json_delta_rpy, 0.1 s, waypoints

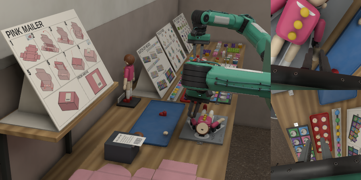R 436 -385 255, -1 -1 -100, 98 -18 -1, 23. L 460 -66 57, 22 5 -97, 95 21 23, 16. Base. Camera 538 1589 773, 11 -93 -34, -99 -12 1

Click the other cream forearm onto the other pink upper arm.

{"right": {"position": {"x": -0.2, "y": 0.1, "z": 0.2}, "rotation": {"roll": -0.1, "pitch": -0.1, "yaw": 0.0}}, "left": {"position": {"x": -1.4, "y": 2.8, "z": -5.0}, "rotation": {"roll": -0.2, "pitch": 0.0, "yaw": 0.5}, "grip": 0.00}}
